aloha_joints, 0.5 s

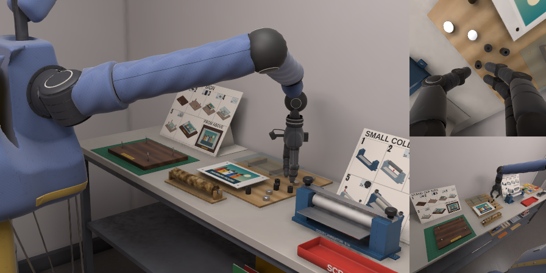R joints 117 50 -131 93 -70 16 85, 798 -473 77, 0 0 -100, 71 71 0, 27, tips 0 -26 177, 15 24 178, -15 24 178. Torso joints 693. Camera -678 -1639 766, 64 71 -29, 74 -67 1
[2.040, 0.870, -2.278, 1.626, -1.223, 0.272, 1.483, 0.18, 0.000, -0.026, 0.177, 0.015, 0.024, 0.178, -0.015, 0.024, 0.178, 0.693]

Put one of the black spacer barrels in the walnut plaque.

[1.970, 0.882, -2.244, 1.620, -1.206, 0.227, 1.480, 0.18, 0.000, -0.026, 0.177, 0.015, 0.024, 0.178, -0.015, 0.024, 0.178, 0.693]
